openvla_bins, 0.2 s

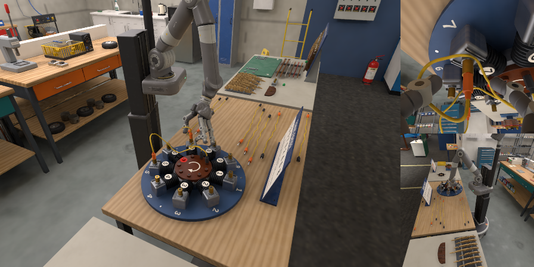R -45 5 1216, -38 91 14, 67 38 -64, 70, tips 0 -49 169, 30 124 158, 0 45 175, -30 125 157. Base. Camera 1644, 0 -83 -56

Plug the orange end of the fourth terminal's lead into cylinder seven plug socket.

135 108 124 149 126 130 113 128 129 129 128 128 128 128 128 128 128 128 128 128 128 128
